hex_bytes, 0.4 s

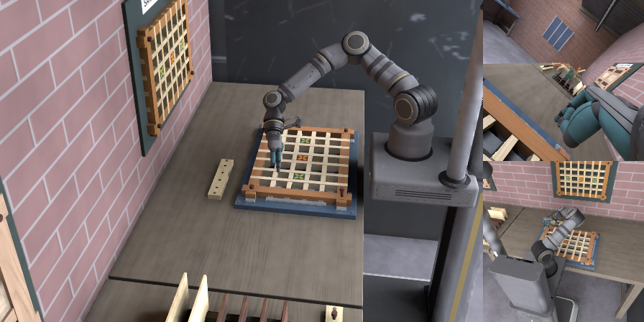R 89 969 1465, 4 94 -33, -16 -32 -93, 0, tips 18 37 68, 15 39 104, 5 37 63. Base. Camera 1072, -1 54 84, 100 2 0

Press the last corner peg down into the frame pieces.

C5886088F85A8F1557FFF80080080080A7EA806800800800800800800
